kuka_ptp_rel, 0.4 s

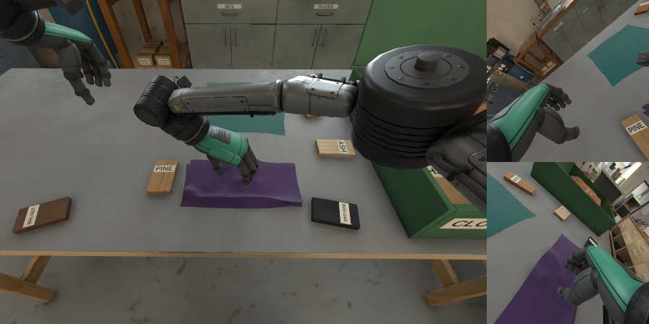R joints 102 -5 -104 69 -96 115 -18, 486 24 843, 0 -4 -100, 1 -100 4, 40, tips 15 18 125, 22 74 127, 4 72 125, -13 73 123, -29 76 110. L joints 67 57 -33 107 57 -90 31, 569 295 998, 0 1 -100, -100 0 0, 50, tips 15 -14 125, 21 -79 126, 4 -79 125, -12 -80 122, -28 -81 109. Torso joints 192. Base. Head 0 38. Camera 168 0 1234, 66 0 -75, 0 -100 0

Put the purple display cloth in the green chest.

R: PTP_REL {A1 0.16, A2 1.31, A3 -0.04, A4 1.79, A5 -0.17, A6 -0.43, A7 0.02}
R: GRIP(50.0)
R: SET_thumb({thumb_x -0.1, thumb_y 1.5, thumb_z 0.1})
R: SET_middle({middle_x 0.0, middle_y 3.6, middle_z 0.2})
R: SET_ring({ring_x -0.4, ring_y 2.8, ring_z -0.4})
R: SET_little({little_x 0.3, little_y 1.3, little_z -0.6})
L: GRIP(49.8)
